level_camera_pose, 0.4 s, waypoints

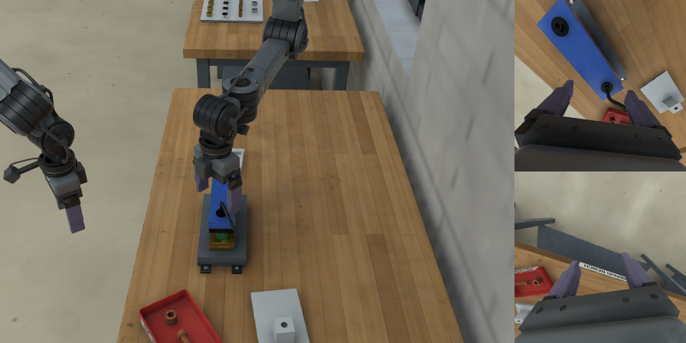R -379 818 886, 0 100 0, -54 0 84, 75. L -69 802 933, 0 100 0, 69 0 -72, 94. Base. Camera 963, 1 62 79, 100 -2 0
R405704472500600500446500584075 L483700483500600500569500428094 B500500500

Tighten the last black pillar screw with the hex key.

L467700485500600500579500439094
